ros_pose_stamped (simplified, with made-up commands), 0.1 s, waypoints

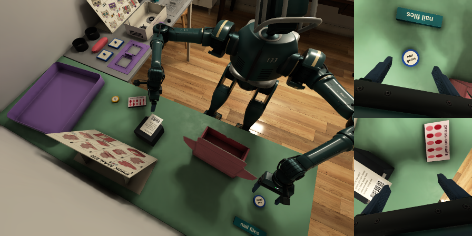R 481 -397 891, 20 -17 -97, -71 -70 -2, 104. L 607 305 865, 38 4 -92, 4 -100 -3, 88. Base. Camera 849 40 1720, -38 -28 -88, -53 85 -4
right_pose: {position: {x: 0.4812, y: -0.3970, z: 0.8906}, orientation: {x: 0.914, y: -0.384, z: 0.124, w: 0.041}}
right_gripper: {position: 0.1037}
left_pose: {position: {x: 0.6070, y: 0.3054, z: 0.8650}, orientation: {x: -0.981, y: -0.015, z: -0.193, w: 0.019}}
left_gripper: {position: 0.0879}
base: {forward: 0.0000, left: 0.0000, turn_left: 0.000}

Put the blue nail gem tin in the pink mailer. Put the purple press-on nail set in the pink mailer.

right_pose: {position: {x: 0.4755, y: -0.4783, z: 0.8696}, orientation: {x: 0.894, y: -0.433, z: 0.109, w: 0.046}}
left_pose: {position: {x: 0.6069, y: 0.3051, z: 0.8653}, orientation: {x: -0.980, y: -0.011, z: -0.199, w: 0.017}}
base: {forward: 0.0001, left: 0.0003, turn_left: 0.000}
